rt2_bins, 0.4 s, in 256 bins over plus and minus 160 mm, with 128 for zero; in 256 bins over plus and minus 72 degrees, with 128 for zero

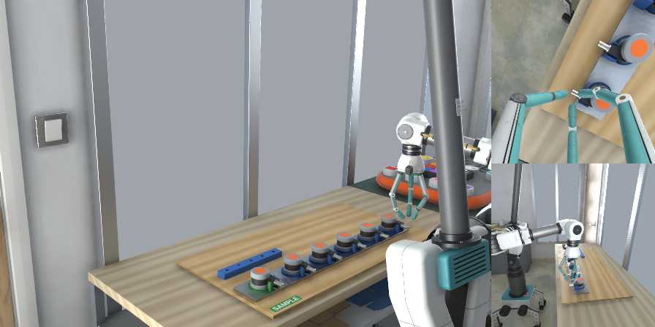R 533 -526 86, -4 0 -100, 100 5 -4, 22, tips 0 -18 199, 15 8 199, -15 7 199. Base. Camera -499 914 742, 77 -58 -28, -60 -80 1

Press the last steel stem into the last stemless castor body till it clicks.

0 128 128 173 128 128 128 212 128 128 128 128 128 128 128 128 129 128 128 128
